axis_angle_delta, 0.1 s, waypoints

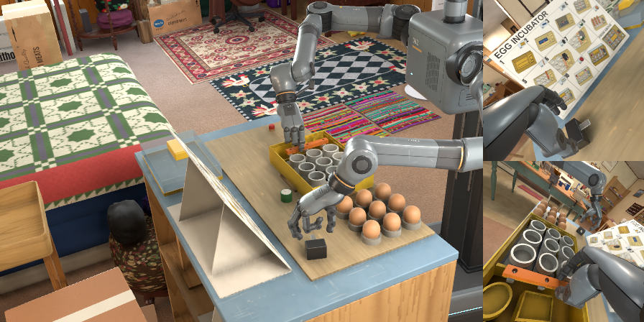R 551 23 865, -3 0 -100, 13 99 0, 1, tips 17 34 123, 25 59 125, 6 45 63, -14 43 56. L 634 439 869, 1 0 -100, -100 9 -1, 60, tips 17 -9 124, 27 -85 125, 6 -85 124, -13 -40 67. Base. Camera 950 1445 1704, -13 -85 -51, -98 20 -9

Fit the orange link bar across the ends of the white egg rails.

right position: 0.0 0.0 -0.7; rotation: -0.42 0.76 -0.50 0.6; gripper: 0.0; thumb: 0.3 1.3 -0.4; index: -0.1 -1.2 -0.4; middle: 0.0 0.0 0.0; ring: 0.0 -0.1 0.1
left position: 0.0 0.0 0.0; rotation: -0.54 0.84 -0.07 0.4; gripper: 6.1; thumb: 0.0 0.1 0.0; index: 0.0 0.0 0.0; middle: 0.0 -0.1 0.0; ring: 0.0 0.0 -0.1
base: 0.0 0.0 0.0
